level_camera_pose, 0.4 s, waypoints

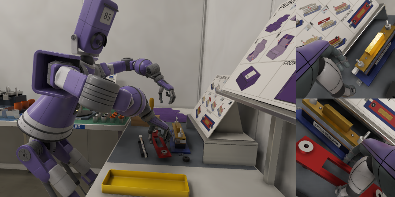R 57 336 808, -2 100 8, 98 0 20, 51, tips 15 13 124, 23 79 125, 6 79 126, -10 43 56. L 115 190 1082, 0 100 0, -88 0 48, 42, tips 15 -18 124, 24 -75 125, 7 -75 125, -10 -40 66. Base. Camera 382, 0 16 99, 100 -2 0
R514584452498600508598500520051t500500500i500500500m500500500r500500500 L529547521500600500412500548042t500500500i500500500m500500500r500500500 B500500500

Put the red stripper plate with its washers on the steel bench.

R515590452499600505598500521036t500511499i500496500m500495499r500499501
